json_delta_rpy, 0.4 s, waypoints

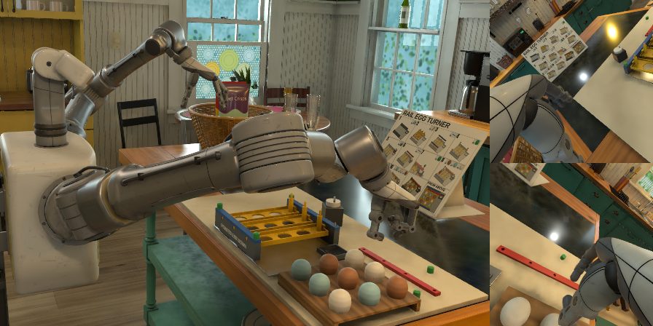R 685 -350 120, -1 0 -100, 100 -10 -1, 14, tips 16 30 122, 18 72 124, 7 47 80, -11 44 71. L 543 359 296, 0 0 -100, -94 34 0, 104, tips 9 10 133, 25 -112 135, 6 -113 135, -11 -113 131. Base. Camera -71 -1136 561, 44 86 -27, 89 -44 4

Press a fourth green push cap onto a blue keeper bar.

{"right": {"position": {"x": 141.7, "y": 0.2, "z": -56.0}, "rotation": {"roll": -0.1, "pitch": -0.5, "yaw": -9.4}, "thumb": {"thumb_x": 0.2, "thumb_y": 0.1, "thumb_z": 0.0}, "index": {"index_x": 0.0, "index_y": -0.3, "index_z": 0.0}, "middle": {"middle_x": 0.0, "middle_y": 0.1, "middle_z": 0.2}, "ring": {"ring_x": 0.0, "ring_y": 0.0, "ring_z": 0.1}}, "left": {"position": {"x": -0.2, "y": 0.6, "z": 0.0}}}
